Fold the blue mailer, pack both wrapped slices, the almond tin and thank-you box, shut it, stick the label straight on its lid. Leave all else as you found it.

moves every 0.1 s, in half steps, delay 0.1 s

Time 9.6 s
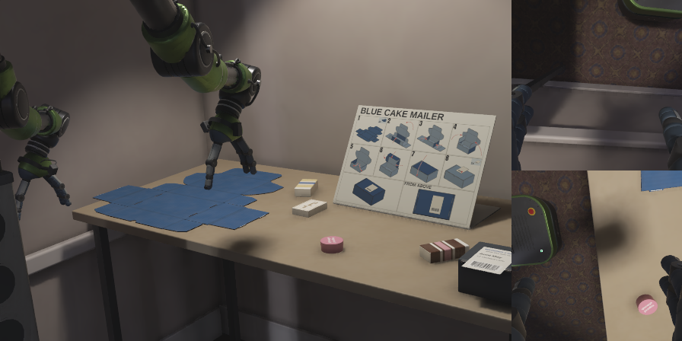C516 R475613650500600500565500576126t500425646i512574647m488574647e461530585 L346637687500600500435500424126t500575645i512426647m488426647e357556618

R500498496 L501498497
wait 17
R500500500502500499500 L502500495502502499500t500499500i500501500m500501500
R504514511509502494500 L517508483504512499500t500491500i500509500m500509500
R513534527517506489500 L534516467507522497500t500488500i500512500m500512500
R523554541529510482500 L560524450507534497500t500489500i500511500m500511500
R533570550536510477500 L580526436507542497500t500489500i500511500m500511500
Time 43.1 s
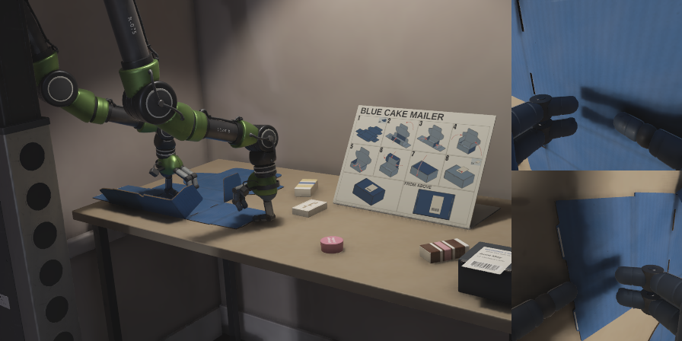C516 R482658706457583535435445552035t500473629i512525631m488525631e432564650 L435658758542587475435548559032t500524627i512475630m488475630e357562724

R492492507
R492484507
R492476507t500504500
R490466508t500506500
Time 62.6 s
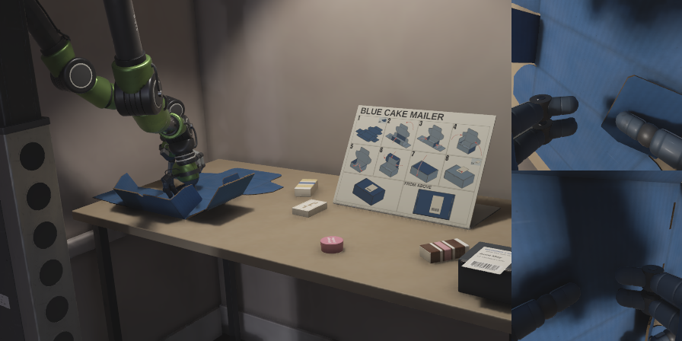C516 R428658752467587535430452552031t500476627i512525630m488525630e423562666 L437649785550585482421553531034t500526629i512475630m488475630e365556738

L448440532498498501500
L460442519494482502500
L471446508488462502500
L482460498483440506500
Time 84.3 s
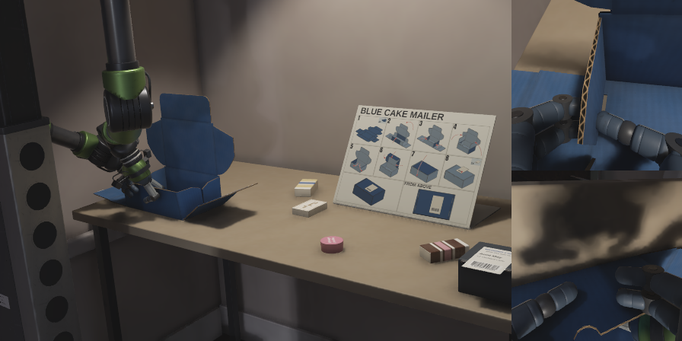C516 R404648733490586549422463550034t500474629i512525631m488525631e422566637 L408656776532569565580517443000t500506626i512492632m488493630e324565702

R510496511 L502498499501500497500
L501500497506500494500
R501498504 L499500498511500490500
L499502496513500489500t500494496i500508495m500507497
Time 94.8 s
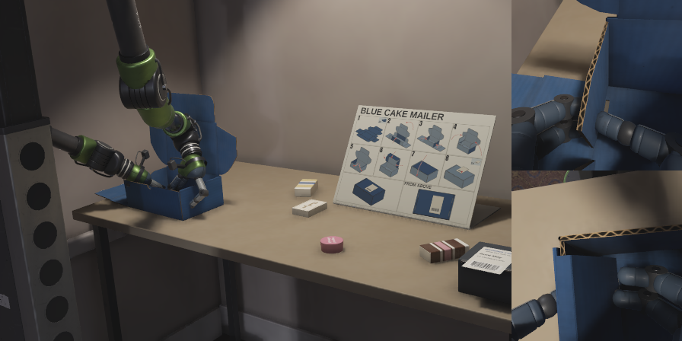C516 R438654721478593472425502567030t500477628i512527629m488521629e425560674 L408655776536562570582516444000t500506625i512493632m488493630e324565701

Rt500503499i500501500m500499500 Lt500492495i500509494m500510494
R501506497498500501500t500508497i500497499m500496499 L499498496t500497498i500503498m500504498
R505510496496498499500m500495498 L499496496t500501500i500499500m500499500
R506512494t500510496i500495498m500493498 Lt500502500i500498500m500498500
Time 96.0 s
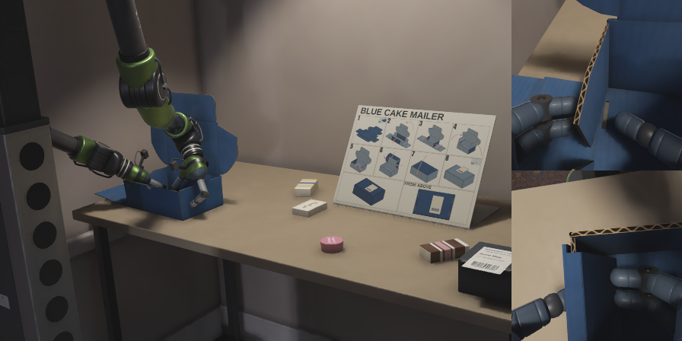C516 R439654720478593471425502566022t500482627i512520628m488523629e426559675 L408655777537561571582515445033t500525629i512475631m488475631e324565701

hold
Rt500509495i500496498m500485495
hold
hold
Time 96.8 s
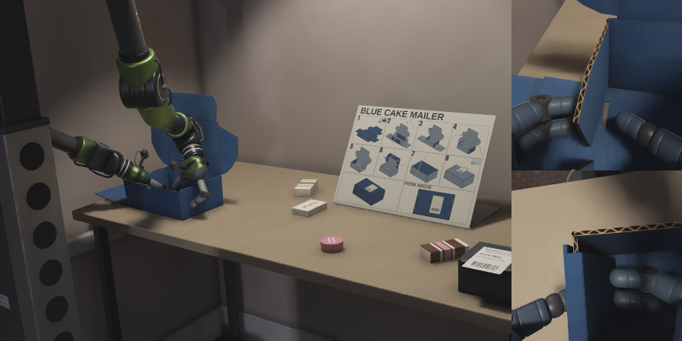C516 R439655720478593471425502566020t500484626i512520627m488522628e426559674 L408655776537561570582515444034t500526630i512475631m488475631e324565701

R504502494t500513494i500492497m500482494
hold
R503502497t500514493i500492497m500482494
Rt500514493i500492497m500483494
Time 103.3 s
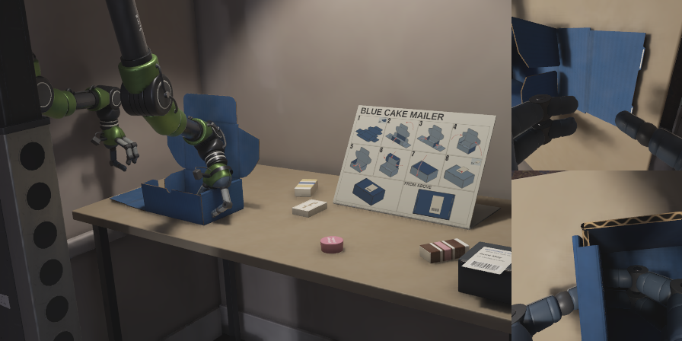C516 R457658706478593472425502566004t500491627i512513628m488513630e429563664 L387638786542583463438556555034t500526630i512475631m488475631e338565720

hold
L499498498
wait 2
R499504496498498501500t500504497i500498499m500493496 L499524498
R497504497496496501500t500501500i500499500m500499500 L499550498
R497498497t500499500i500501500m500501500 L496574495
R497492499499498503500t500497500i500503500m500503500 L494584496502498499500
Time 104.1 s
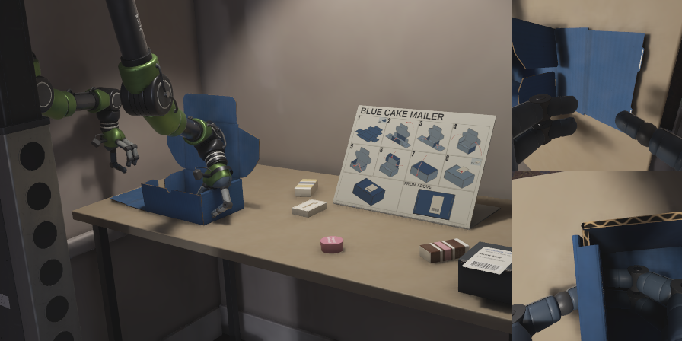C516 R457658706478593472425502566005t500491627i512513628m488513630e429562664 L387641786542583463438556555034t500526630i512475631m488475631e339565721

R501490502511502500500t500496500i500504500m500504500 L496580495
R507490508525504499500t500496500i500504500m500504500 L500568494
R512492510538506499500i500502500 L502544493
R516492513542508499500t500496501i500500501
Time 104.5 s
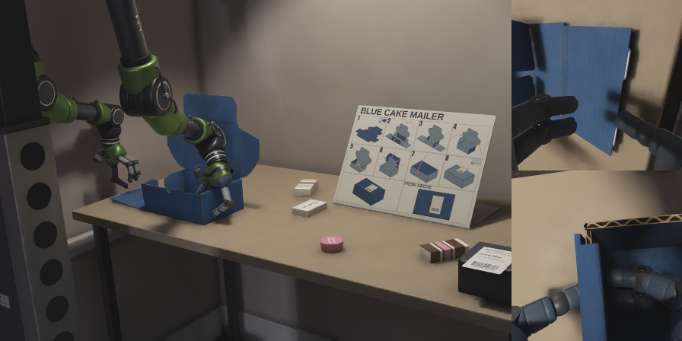C516 R457657707477594475425499566013t500487627i512517629m488517630e428563661 L387654785542583463438556555034t500526630i512475631m488475631e340565724

R516494513544508499500t500496501 L501508496
R514494516542508499500t500496501i500500501
R510496511532506499500t500498501
Ri500501501
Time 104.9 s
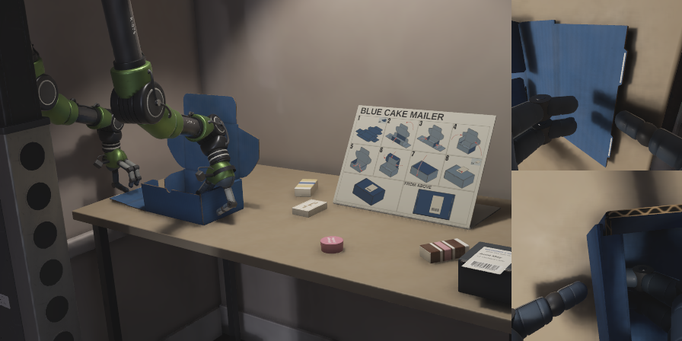C516 R459656710477597498427484567018t500482628i512517630m488518631e424565651 L387657785543583464438556555034t500526630i512475631m488475631e340564724

Rt500499501
hold
hold
hold
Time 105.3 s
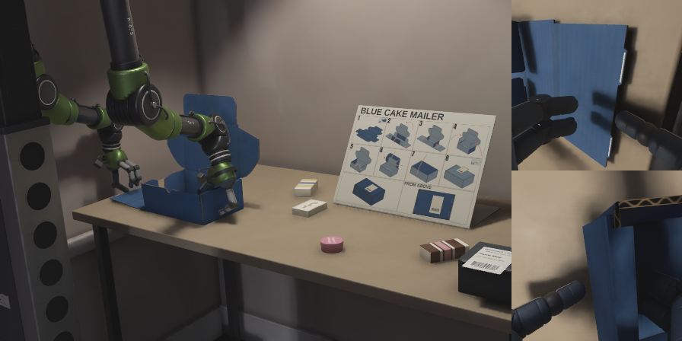C516 R460656711477597506428479566020t500481629i512518630m488518631e423565648 L387657785543583464438556555034t500526630i512475631m488475631e340564724

hold
hold
R499498496
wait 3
Rt500504500i500496500m500496500 L499504498
R497500497t500505500i500495500m500495500 L501510497
Rt500505500i500495500m500495500 L506510494
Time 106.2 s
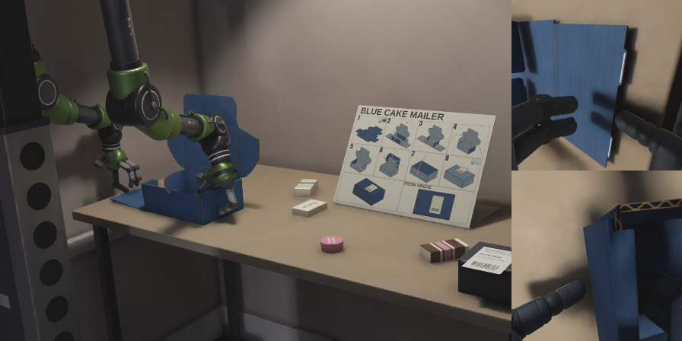C516 R460656710477597506428479566018t500482629i512517631m488517631e423565648 L387657785543583464438556555034t500526630i512475631m488475631e340564724

Rt500505500i500495500m500495500 L511508490
R499502498t500505500i500495500m500495500 L514504486t500501500
R499504498t500501500i500495500m500498500 L513502484
Rt500504497i500497498m500497498 L510502488t500502501
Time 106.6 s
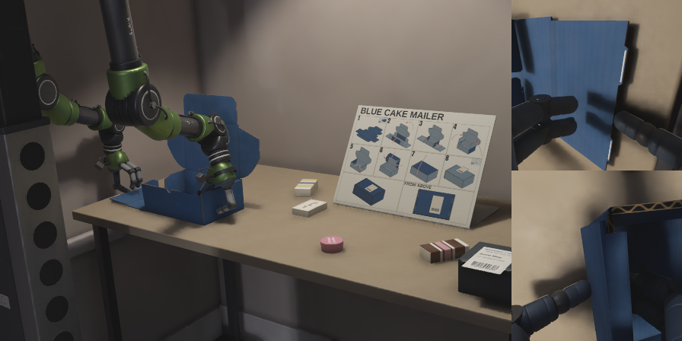C516 R460656710477597506428479566007t500487630i512512631m488512631e423565647 L388658784542583464438556555033t500524629i512475631m488475631e341564725

R499506498t500509493i500495496m500494496 L509500488t500502501
Rt500513491i500492495m500491495 L505496492
R498504501 L505490492
L504482492t500500501
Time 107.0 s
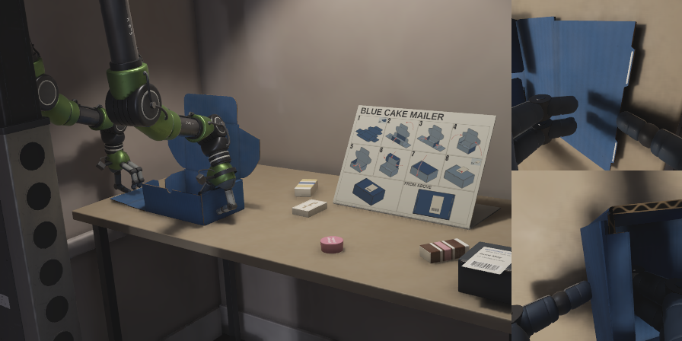C516 R460657710477597506428479566004t500489628i512510629m488510629e423565648 L389658783542583464438555555036t500527629i512475631m488475631e341564724

Rt500511494 L504474492
L507466491t500497500
Ri500492496 L510458488t500496500
L515450484t500495500
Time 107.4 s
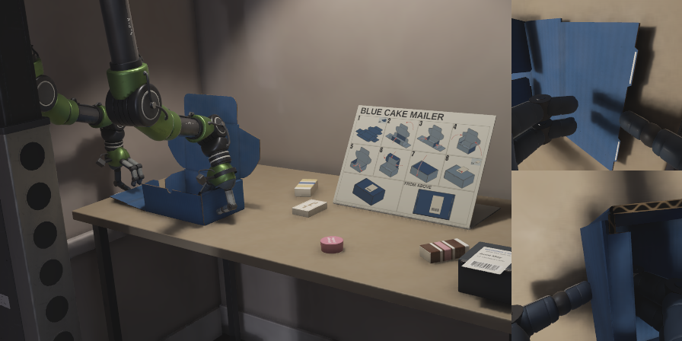C516 R460657710477597506428479566004t500489627i512510629m488510629e423565648 L390654783542583464438556555038t500530630i512475631m488475631e340565722

L520446478t500494499
L526446471t500493499
L533448467t500493499
L534456464
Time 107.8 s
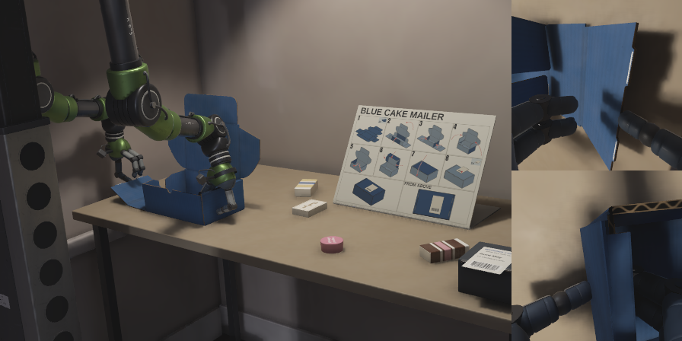C516 R460657710477597506428479566004t500489628i512510629m488510629e423565648 L392646781542583464438555555036t500528630i512475631m488475631e339565719

L533464467t500496499
L525476474
L510486488t500499500
L477512519t500501500
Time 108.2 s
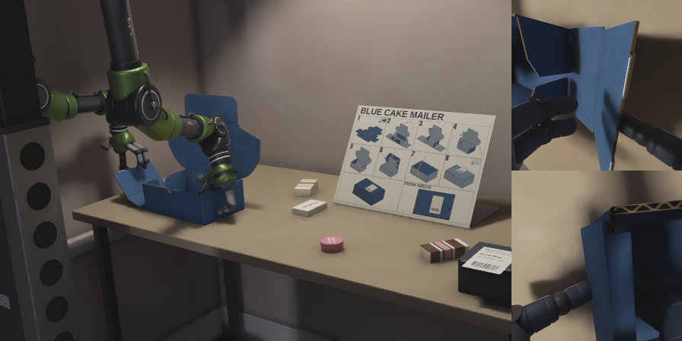C516 R460657710477597506428479566004t500489627i512510629m488510629e423565648 L397640776542583464438556555031t500523629i512475631m488475631e338565716

L445538548
L432558559t500501500
L440566552t500501500
L459570534t500502500
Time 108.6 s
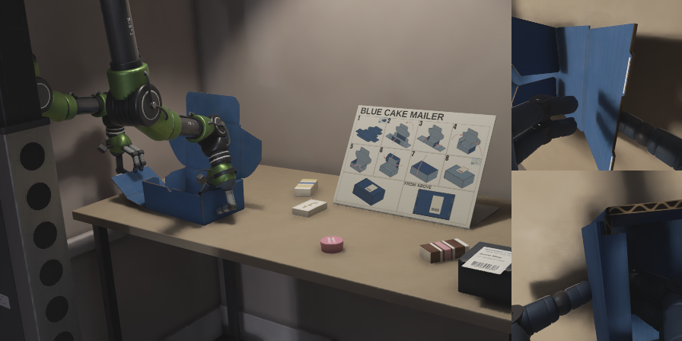C516 R460657710477597507428479566004t500489627i512510629m488510629e423565648 L391644781543583463438556555032t500524629i512475631m488475631e338565719

L480570516
L501554497
L517534483501500502500
L528516473
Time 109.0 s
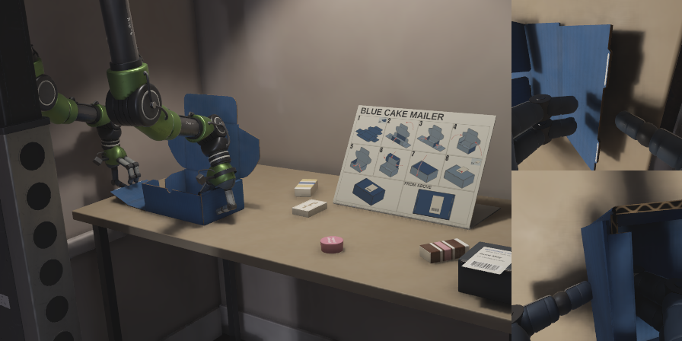C516 R460657710477597506428479566004t500489627i512510629m488510629e423565648 L387655785543583463438556555034t500526629i512475631m488475631e340564724

L533504467502500499500
L529490468511500494500
L524476472519500489500
L521454475517500489500
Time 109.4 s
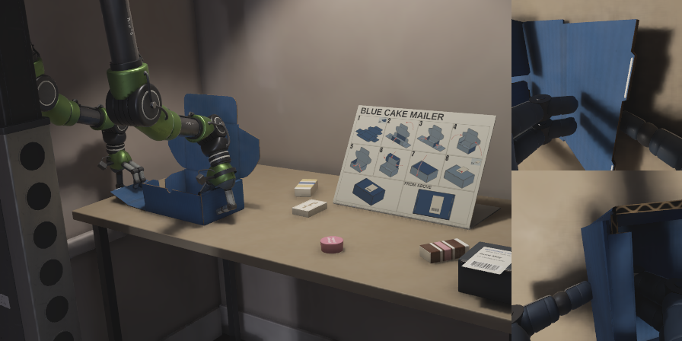C516 R460657710477597506428479566004t500489627i512510629m488510629e423565648 L391657781543583464438556556034t500526629i512475631m488475631e340565722

L521438475
L517446483505500496500
hold
hold
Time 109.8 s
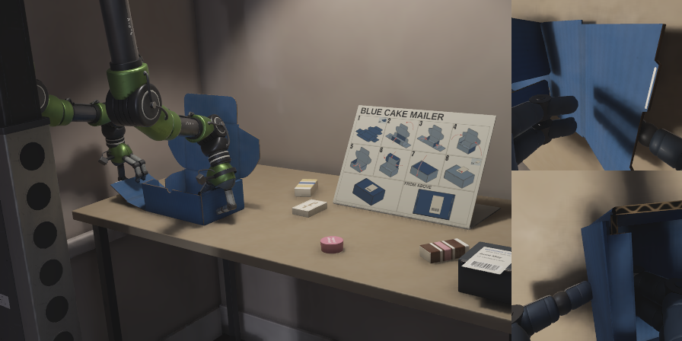C516 R460657710477597506428479566004t500489627i512510629m488510629e423565648 L395649778546584471441554560035t500526629i512475631m488475631e336566714

hold
hold
L498498501504500499500i500504500m500504500
L497500503508500499500i500505500m500505500
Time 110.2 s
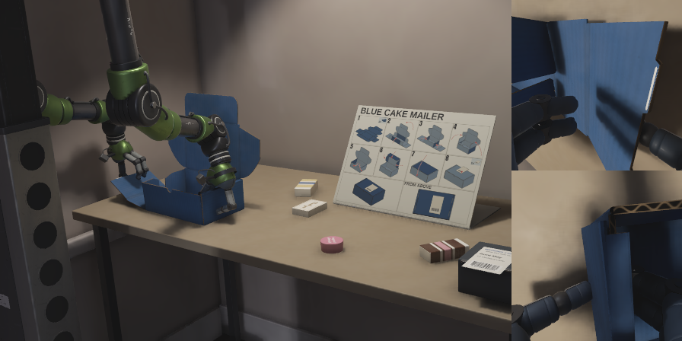C516 R460657710477597506428479566004t500489627i512510629m488510629e423565648 L395648777547583471441554560035t500526629i512475631m488475631e336566713

L496498506510500498500i500505500m500505500
L498496505509500501500i500505500m500505500
L499488503507500502500i500505500m500505500
L501480497506500504500i500505500m500505500
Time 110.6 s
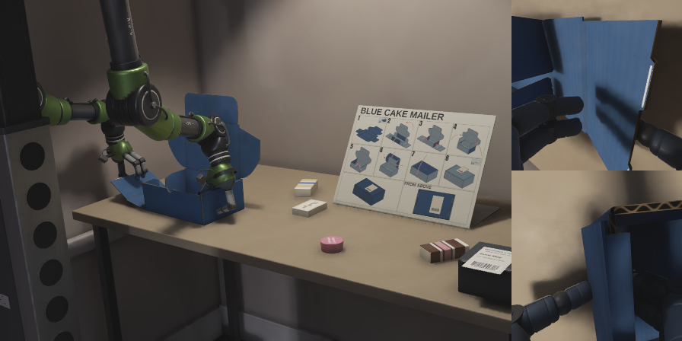C516 R460657710477597506428479566004t500489627i512510629m488510629e423565648 L395648778547584474441552562029t500526629i512480631m488480631e335566712

Rt500510495i500491495m500491495 L509464490505500507500i500505500m500505500
L520446480507498508500i500505500m500505500
L536430465510498511500i500505500m500505500
L552420451514496514500i500505500m500505500
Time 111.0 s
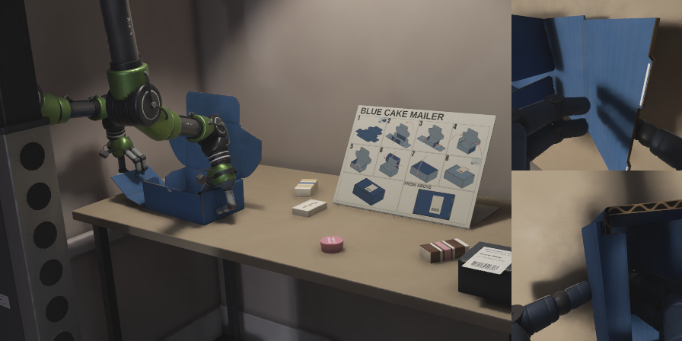C516 R460657710477597506428479566004t500489628i512510629m488510629e423565648 L396643778544587477440548564023t500526629i512486631m488486631e334566710

L567418437515496518500i500505500m500505500
L576426428515496518500i500505500m500505500
L583440423518496519500i500505500m500505500
L584454420518496521500t500497499i500501499m500501499
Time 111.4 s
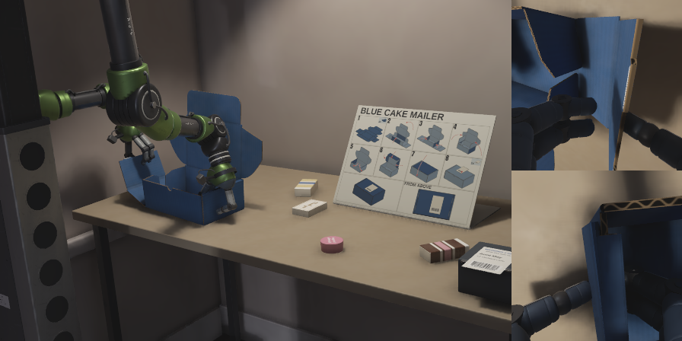C516 R460657710477597506428479566004t500489628i512510629m488510629e423565648 L405631769537592485434537566018t500527630i512492631m488492631e332566709

L581470424518496521500t500494497i500502497m500502497
L575482430518498519500t500490495i500503496m500504496
L559492445514498514500t500491496i500504497
L543498459t500493498i500504499m500504499
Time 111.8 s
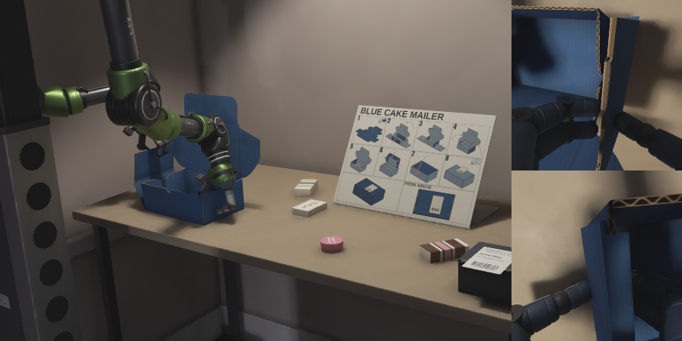C516 R460657710477597506428479566004t500489628i512510629m488510629e423565648 L418626758526596495429522567010t500522627i512495628m488495628e337566712

L525500476t500497500
L510500488501500502500t500498500i500503500m500503500
Lt500496500i500503500m500504499
Lt500495499i500504499m500505498
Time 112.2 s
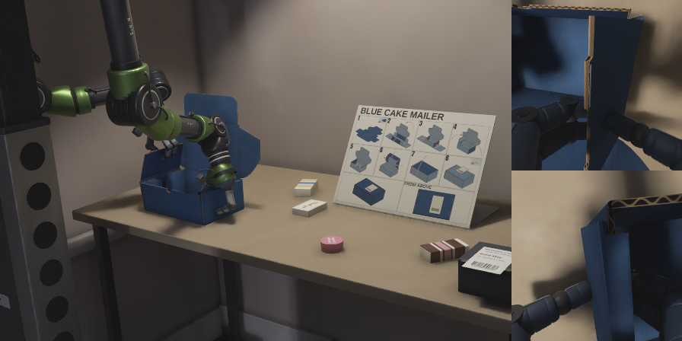C516 R460657710477597506428479566004t500489628i512510629m488510629e423565648 L423626753523597499428517568002t500517626i512499628m488498628e342565713

Lt500494498m500505498
Lt500494497i500505498m500505498
L499500498
Lt500494497m500506497
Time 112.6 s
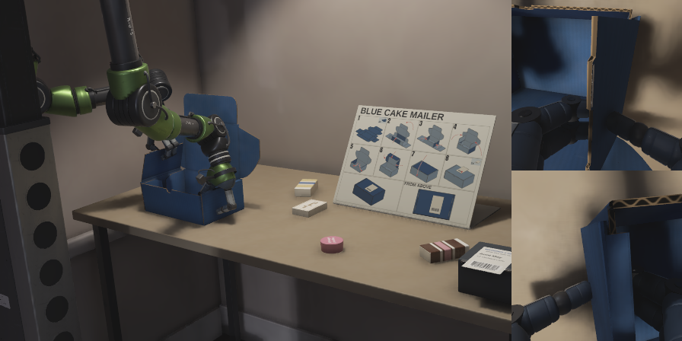C516 R460657710477597506428479566004t500489628i512510629m488510629e423565648 L423625753522598499428517568000t500517627i512500628m488499629e342565713

Lt500493497
hold
hold
L493500505499500498500t500497499i500502499m500503499
L485498512497500497500t500500499i500501500m500501500
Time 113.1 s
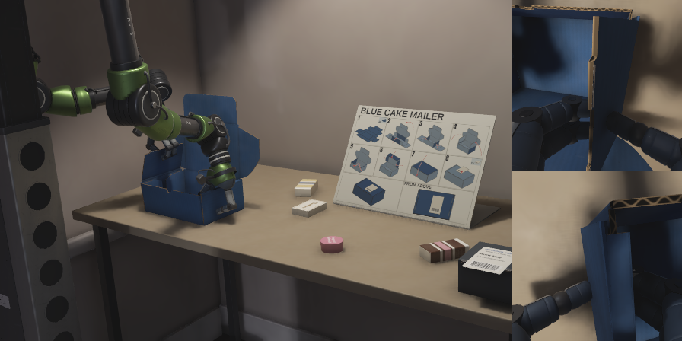C516 R460657710477597506428479566004t500489628i512510629m488510629e423565648 L423625753522598499428517568000t500517627i512500629m488500629e342565713

L464496530493502492500t500502500i500499500m500499500
L445494548489502487500t500503500i500497500m500497500
L424496566485504482500t500503500i500496500m500496500
L413498576484504480500t500508501i500487501m500487501
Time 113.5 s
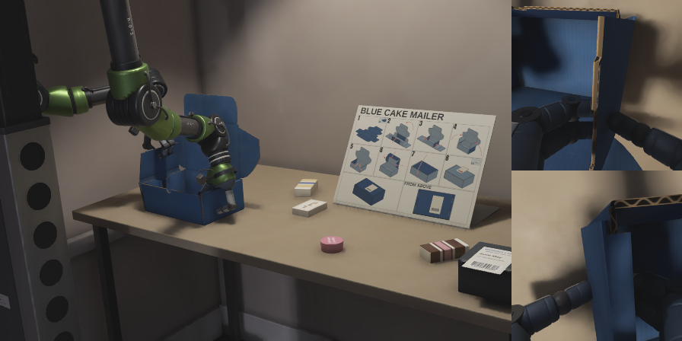C516 R460657710477597506428479566004t500489628i512510629m488510629e423565648 L419625757525597496429521568003t500519627i512499629m488499629e338565713

L408498580485504482500t500515504i500481501m500481501
L411492577488502485500t500512504i500481501m500481501
L432468559492500490500i500487501
L450448537496500495500
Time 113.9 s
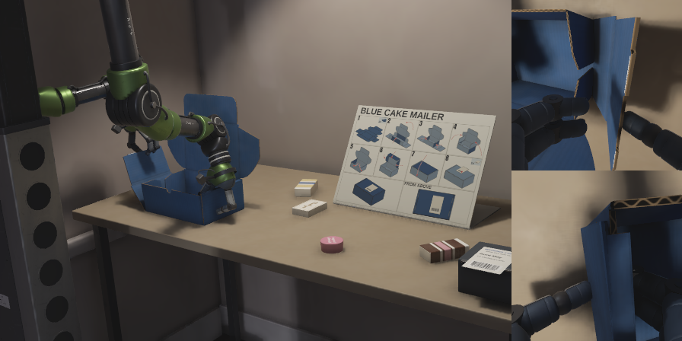C516 R460657710477597506428479566004t500489628i512510629m488510629e423565648 L406625769535593487434534567033t500532631i512482630m488481630e332566709

L456456520497506497500t500500498
L447486513494510496500t500497498
L429526522488508491500t500495499
L413554536487502488500t500494500
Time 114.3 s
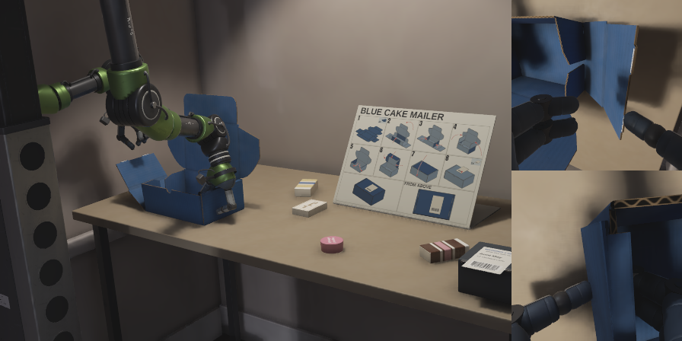C516 R460657710477597506428479566004t500489628i512510629m488510629e423565648 L398619774537591483436538567041t500533630i512475630m488475631e331565707

L402562559489494487500t500495500
L401562572494486489500
L422568554504488499500
L451582522511496507500
